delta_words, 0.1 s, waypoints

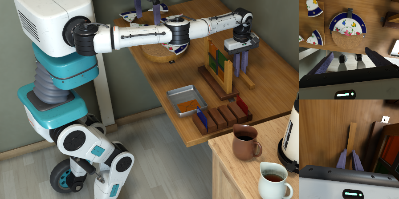R 278 1114 1517, 1 100 0, -95 0 -32, 19. L -90 948 1716, 0 100 0, 57 0 -82, 128. Base. Camera 1131, -6 63 78, 100 9 0

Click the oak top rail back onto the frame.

R left 1 up 12 tipleft 1 close 19 L right 0 B500500500
